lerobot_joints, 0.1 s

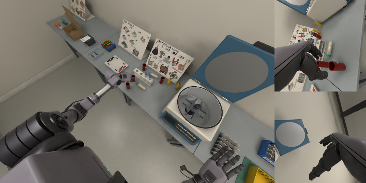R joints -34 17 140 92 20 -115, 413 -302 393, 87 -43 -24, 41 38 83, 96, tips 15 -12 123, 26 105 124, 5 106 125, -16 106 122, -40 102 103. L joints -1 30 94 39 -51 -47, 493 438 151, 23 28 -93, -78 63 0, 53, tips 15 -13 124, 24 -80 126, 5 -81 125, -11 -40 66, -27 -38 60. Torso joints 618. Base. Camera 205 42 930, 32 29 -90, 68 -73 0
{"right_j1.pos": -34.4, "right_j2.pos": 17.2, "right_j3.pos": 140.4, "right_j4.pos": 91.6, "right_j5.pos": 20.0, "right_j6.pos": -114.6, "right_grip.pos": 100, "right_thumb_x.pos": 15.0, "right_thumb_y.pos": -12.1, "right_thumb_z.pos": 123.1, "right_index_x.pos": 25.9, "right_index_y.pos": 105.4, "right_index_z.pos": 124.4, "right_middle_x.pos": 5.0, "right_middle_y.pos": 106.4, "right_middle_z.pos": 125.3, "right_ring_x.pos": -16.1, "right_ring_y.pos": 106.2, "right_ring_z.pos": 121.7, "right_little_x.pos": -39.7, "right_little_y.pos": 102.0, "right_little_z.pos": 103.2, "left_j1.pos": -1.2, "left_j2.pos": 29.8, "left_j3.pos": 94.2, "left_j4.pos": 39.3, "left_j5.pos": -51.5, "left_j6.pos": -46.9, "left_grip.pos": 55, "left_thumb_x.pos": 15.2, "left_thumb_y.pos": -12.7, "left_thumb_z.pos": 124.3, "left_index_x.pos": 23.5, "left_index_y.pos": -80.4, "left_index_z.pos": 125.8, "left_middle_x.pos": 5.0, "left_middle_y.pos": -80.6, "left_middle_z.pos": 125.4, "left_ring_x.pos": -11.3, "left_ring_y.pos": -40.2, "left_ring_z.pos": 65.7, "left_little_x.pos": -27.1, "left_little_y.pos": -37.7, "left_little_z.pos": 59.8, "t1.pos": 618.3, "forward.pos": 0.0, "left.pos": 0.0, "turn_left.pos": 0.0}

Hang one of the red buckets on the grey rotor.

{"right_j1.pos": -34.4, "right_j2.pos": 17.1, "right_j3.pos": 140.4, "right_j4.pos": 91.5, "right_j5.pos": 19.9, "right_j6.pos": -114.6, "right_grip.pos": 100, "right_thumb_x.pos": 15.0, "right_thumb_y.pos": -12.0, "right_thumb_z.pos": 123.1, "right_index_x.pos": 25.9, "right_index_y.pos": 105.4, "right_index_z.pos": 124.4, "right_middle_x.pos": 5.0, "right_middle_y.pos": 106.3, "right_middle_z.pos": 125.3, "right_ring_x.pos": -16.1, "right_ring_y.pos": 106.2, "right_ring_z.pos": 121.8, "right_little_x.pos": -39.7, "right_little_y.pos": 102.0, "right_little_z.pos": 103.2, "left_j1.pos": -1.4, "left_j2.pos": 28.8, "left_j3.pos": 93.7, "left_j4.pos": 37.2, "left_j5.pos": -50.4, "left_j6.pos": -46.3, "left_grip.pos": 55, "left_thumb_x.pos": 15.3, "left_thumb_y.pos": -12.7, "left_thumb_z.pos": 124.3, "left_index_x.pos": 23.1, "left_index_y.pos": -80.6, "left_index_z.pos": 125.8, "left_middle_x.pos": 5.0, "left_middle_y.pos": -80.6, "left_middle_z.pos": 125.4, "left_ring_x.pos": -11.5, "left_ring_y.pos": -40.2, "left_ring_z.pos": 65.8, "left_little_x.pos": -27.1, "left_little_y.pos": -37.7, "left_little_z.pos": 59.9, "t1.pos": 618.3, "forward.pos": 0.1, "left.pos": 0.1, "turn_left.pos": 0.0}
